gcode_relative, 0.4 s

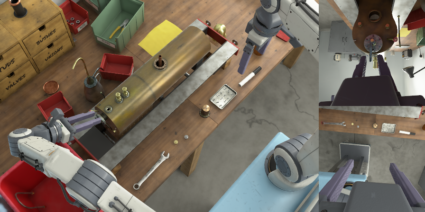R 539 -284 523, 0 0 -100, 0 -100 0, 80. L 821 90 299, -12 -86 -50, 99 -7 -11, 24. Camera 349 275 1317, 31 -32 -90, -72 -70 0

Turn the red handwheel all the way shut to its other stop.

T1 G91 G1 X-0.1 Y0.1 Z0.0
T2 G91 G1 X9.4 Y15.1 Z7.1 A7.0 B-9.9 C-10.5 S23.6
